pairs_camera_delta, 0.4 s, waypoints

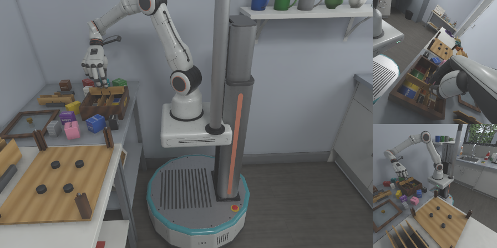R -432 -209 1295, 5 87 48, 2 48 -88, 0, tips 21 57 177, 34 76 178, 8 77 178, -14 60 80, -31 60 72. Base. Camera 1441, -1 -83 -55

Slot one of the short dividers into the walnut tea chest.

position x=-1 y=+9 z=+5 thumb thumb_x=+3 thumb_y=+25 thumb_z=-9 index index_x=-3 index_y=-13 index_z=-5 middle middle_x=-1 middle_y=-11 middle_z=-6 ring ring_x=+0 ring_y=+0 ring_z=+0 little little_x=+1 little_y=+0 little_z=+0 | base forward=+0 left=+0 turn_left=+0.0
